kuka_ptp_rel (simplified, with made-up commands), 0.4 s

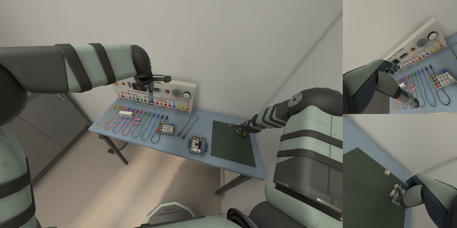R joints 124 34 -14 94 7 14 2, 500 -506 58, 1 0 -100, 77 -64 0, 5, tips 13 27 105, 13 52 106, 5 37 58, -8 34 51. L joints 147 -1 43 85 44 -24 -3, 571 26 361, 0 0 -100, -100 0 0, 81, tips 13 10 103, 18 -89 104, 3 -89 105, -11 -90 102. Torso joints 771. Base. Camera 133 -13 684, 67 -9 -73, -13 -99 0

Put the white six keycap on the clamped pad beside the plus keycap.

R: PTP_REL {A1 3.22, A2 -6.27, A3 3.95, A4 13.78, A5 4.12, A6 8.70, A7 4.09}
R: GRIP(0.0)
